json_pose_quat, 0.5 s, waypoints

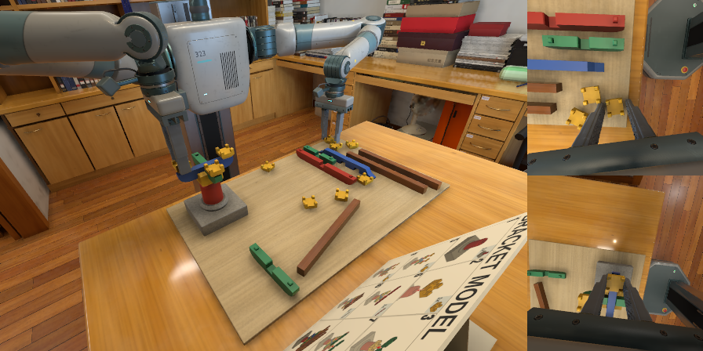R 485 -296 931, -1 0 -100, -100 2 1, 34. L 408 293 772, 0 0 -100, -98 -18 0, 46. Base. Camera 1012 -413 1223, -70 45 -56, 58 81 -7
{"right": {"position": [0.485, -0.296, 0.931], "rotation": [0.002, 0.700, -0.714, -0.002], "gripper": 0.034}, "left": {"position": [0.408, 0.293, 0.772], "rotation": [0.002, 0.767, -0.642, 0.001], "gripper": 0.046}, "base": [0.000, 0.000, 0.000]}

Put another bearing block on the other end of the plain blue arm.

{"right": {"position": [0.485, -0.296, 0.927], "gripper": 0.028}, "left": {"position": [0.408, 0.293, 0.766], "rotation": [0.002, 0.767, -0.642, 0.002]}}
